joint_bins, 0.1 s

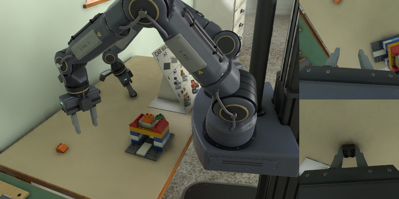R joints 5 56 -4 80 -32 64 -17, 489 -287 22, -30 -18 -94, 53 -85 -1, 30. L joints -3 34 2 92 -25 58 -22, 502 198 160, 0 0 -100, -66 -75 0, 48. Torso joints 473. Base. Camera 141 846 639, 20 -85 -49, -98 -18 -7

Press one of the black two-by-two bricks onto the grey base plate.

127 123 130 129 128 132 128 0 130 125 128 127 129 130 125 112 128 128 128 128
